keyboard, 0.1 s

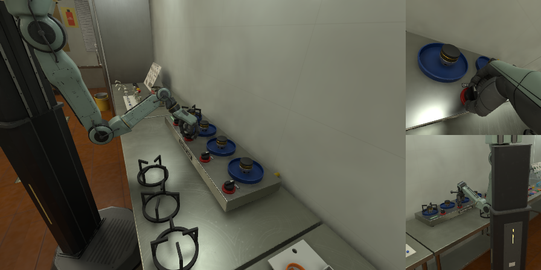R -57 500 901, 2 100 3, 98 -2 -18, 34, tips 19 28 148, 31 82 150, 7 81 150, -13 51 68. Base. Camera 603, 2 48 88, 100 -4 0

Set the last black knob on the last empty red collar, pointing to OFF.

> z10 thumb 0 -2 0 index 0 2 0 middle 1 2 0 ring 0 -1 3
